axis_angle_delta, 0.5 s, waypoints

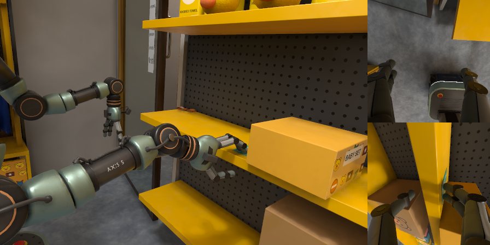R 619 -376 652, 92 -20 -34, 34 -7 94, 56, tips 0 -37 145, 12 36 147, -12 36 147. L 544 238 537, 0 0 -100, 0 -100 0, 126, tips 0 75 145, 12 -74 147, -12 -74 147. Camera 103 -757 924, 62 74 -27, 77 -63 7

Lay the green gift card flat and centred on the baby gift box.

right position: -1.9 0.9 0.7; rotation: 0.45 0.89 -0.04 0.1; gripper: 5.4; thumb: 0.0 0.0 0.0; index: 0.0 -0.2 0.0; middle: 0.0 -0.2 0.0
left position: 0.0 0.0 0.0
